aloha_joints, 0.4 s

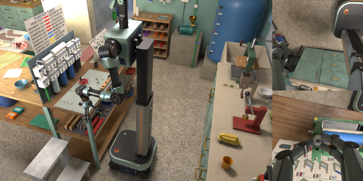R joints 22 60 47 53 -88 -139, 400 -719 233, 0 0 -100, -23 97 0, 14, tips 0 -17 146, 12 16 146, -12 12 144. L joints -20 8 109 -1 -111 90, 222 313 76, -36 17 -92, -5 -99 -16, 126, tips 0 75 145, 12 -74 147, -12 -74 147. Torso joints 934. Base. Camera -515 1336 1293, 26 -74 -62, -94 -33 -1
[-0.341, 0.145, 1.904, -0.024, -1.939, 1.566, 1.00, 0.000, 0.075, 0.145, 0.012, -0.074, 0.147, -0.012, -0.074, 0.147, 0.390, 1.046, 0.823, 0.930, -1.531, -2.433, 0.11, 0.000, -0.017, 0.146, 0.012, 0.016, 0.146, -0.012, 0.012, 0.144, 0.934, 0.000, 0.000, 0.000]

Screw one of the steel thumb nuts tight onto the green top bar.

[-0.337, 0.139, 1.904, -0.032, -1.944, 1.563, 1.00, 0.000, 0.075, 0.145, 0.012, -0.074, 0.147, -0.012, -0.074, 0.147, 0.392, 1.037, 0.803, 0.925, -1.521, -1.523, 0.16, 0.000, -0.017, 0.145, 0.012, 0.017, 0.146, -0.012, 0.024, 0.149, 0.934, 0.000, 0.000, 0.000]
